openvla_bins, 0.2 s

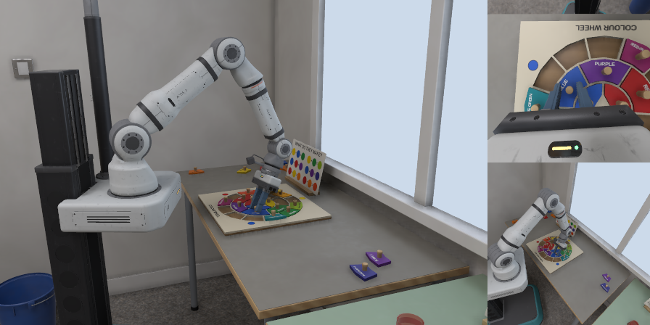R 43 155 1486, -37 93 2, -44 -19 88, 30. Base. Camera 575, -2 -96 -26

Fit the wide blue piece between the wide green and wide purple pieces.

128 115 125 128 128 128 69 128 128 128
